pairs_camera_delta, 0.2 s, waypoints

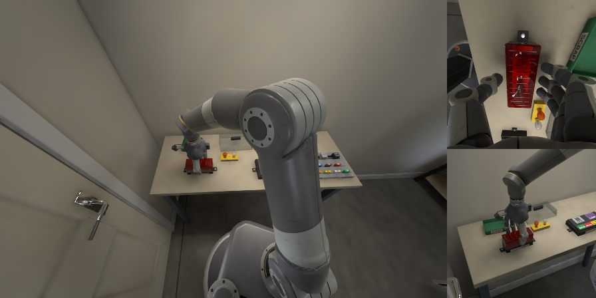R -127 73 780, 0 62 79, -4 -79 62, 74, tips 0 -51 176, 30 46 178, 0 46 178, -30 46 178. Base. Camera 729, 0 -62 -79

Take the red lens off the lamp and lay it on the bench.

position x=+0 y=+6 z=+7 rotation rx=+0.2 ry=-0.1 rz=+0.0 grip=-20 thumb thumb_x=+0 thumb_y=+11 thumb_z=+0 index index_x=+0 index_y=-12 index_z=+0 middle middle_x=+0 middle_y=-12 middle_z=+0 ring ring_x=+0 ring_y=-12 ring_z=+0 | base forward=+0 left=+0 turn_left=+0.0
